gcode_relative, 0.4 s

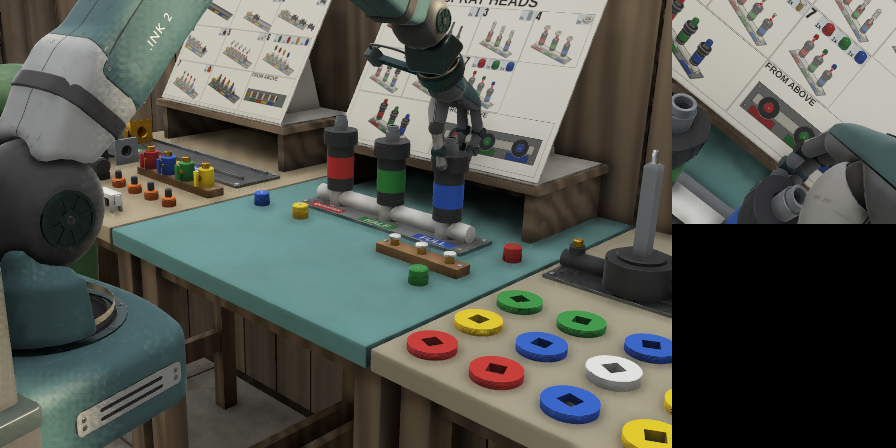R 724 -59 130, 2 7 -100, 98 -22 0, 46, tips 2 15 123, 25 75 125, 7 78 125. Base. Camera -337 -580 413, 78 53 -32, 57 -82 1

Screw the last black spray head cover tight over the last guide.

G91 G1 X-1.4 Y-2.2 Z-0.6 A15.8 B-4.5 C-20.4 S29.4
M100 (thumb) 5.2 -0.3 -0.2
M100 (middle) -0.8 -1.1 -0.5
M100 (base) 0.2 0.0 0.1
